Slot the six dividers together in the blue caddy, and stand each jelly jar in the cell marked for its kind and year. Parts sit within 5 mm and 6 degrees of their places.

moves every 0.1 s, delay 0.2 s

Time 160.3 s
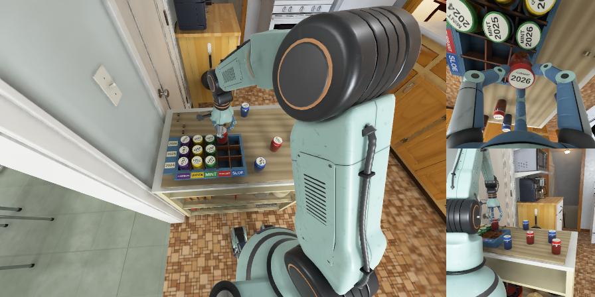C557 R495627358500600500519500598041t500472646i525515646m476514646e528518293 E496558

R500509499
R501512500
R501517500
R500520500
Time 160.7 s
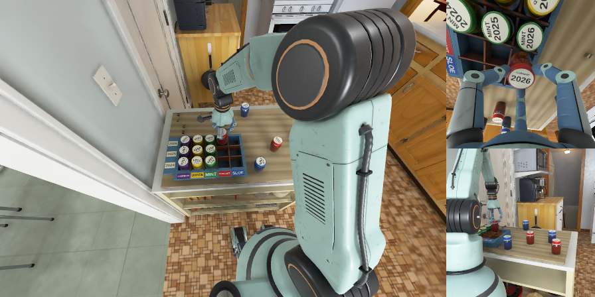C557 R495631358499600500518500598041t500472646i525515646m476514646e527520294 E496558

R500519500
R500517500
R500510500
R500505499
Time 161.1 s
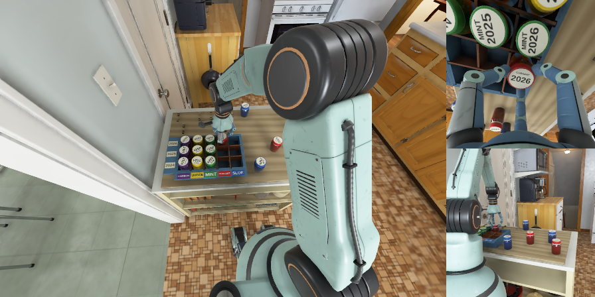C557 R495640358499600500518500598041t500472646i525515646m476514646e526523297 E496558

R500502500m525486487
R500501500
hold
hold
Rt500511496i486490494m513493494
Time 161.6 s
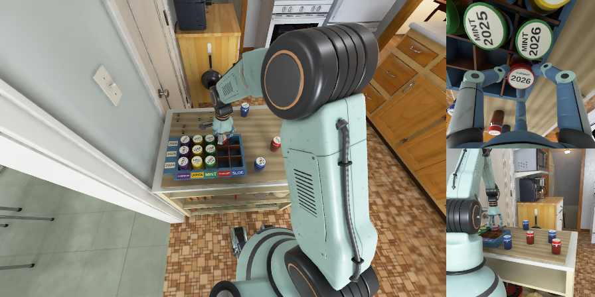C557 R495641358499600500518500598041t500472646i526515646m476515646e526523298 E496558

R499500500t500501500i499500500m501500500
R499499500t500498500i502501500m498501500
R500497500t500496500i503502500m497502500
R503488500t500493500i505503500m495503500
R508480500t500493500i505502500m494503500
R523481499t500496500i503501500m496502500
